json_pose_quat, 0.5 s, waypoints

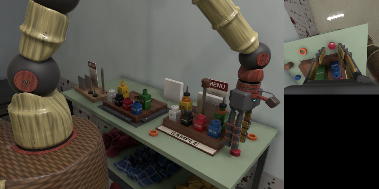R 408 -481 56, 0 1 -100, -92 39 0, 48. Base. Camera -282 -546 460, 78 50 -37, 54 -84 1
{"arm": {"position": [0.408, -0.481, 0.056], "rotation": [0.001, -0.551, 0.835, 0.003], "gripper": 0.048}, "base": [0.000, 0.000, 0.000]}

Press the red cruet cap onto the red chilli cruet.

{"arm": {"position": [0.406, -0.479, 0.051]}}
